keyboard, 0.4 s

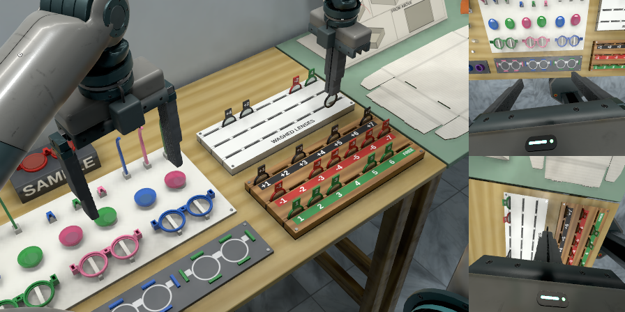R 181 676 888, 0 100 1, 57 1 -82, 2. L -164 508 472, 0 100 0, 75 0 66, 128. Base. Camera 771, -3 70 71, 100 5 0

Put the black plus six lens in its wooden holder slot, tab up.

R> d26 f30 s23 x2
